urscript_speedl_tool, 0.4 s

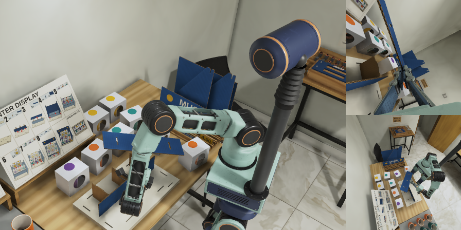R -1 1219 1206, 15 5 99, 24 -97 1, 3. Base. Camera 1388, 6 64 77, 100 -9 0

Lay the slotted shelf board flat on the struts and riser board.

speedl(in_tool([0.025, -0.096, -0.108, 0.03, 1.12, -0.44]), a=5)
rq_move(255)
set_base([0.000, 0.000, 0.000])
